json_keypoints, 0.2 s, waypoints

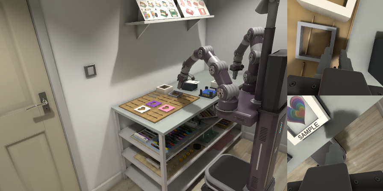R 271 -373 914, 9 -5 -99, -48 -88 -1, 0. L 577 15 873, 34 3 -94, 10 -100 0, 21. Base. Camera -434 1260 1445, 72 -58 -37, -65 -75 -8
{"right": {"points": [259.4, -367.4, 1033.2, 275.6, -364.0, 913.9, 265.9, -381.6, 913.8]}, "left": {"points": [536.4, 11.7, 985.7, 578.9, -4.9, 872.9, 574.8, 35.8, 872.7]}, "base": [0.0, 0.0, 0.000]}

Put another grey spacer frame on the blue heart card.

{"right": {"points": [259.3, -367.0, 1033.1, 275.4, -364.0, 913.8, 265.9, -381.6, 913.8]}, "left": {"points": [556.4, 23.7, 982.9, 597.7, 7.5, 869.6, 593.4, 48.2, 869.6]}}
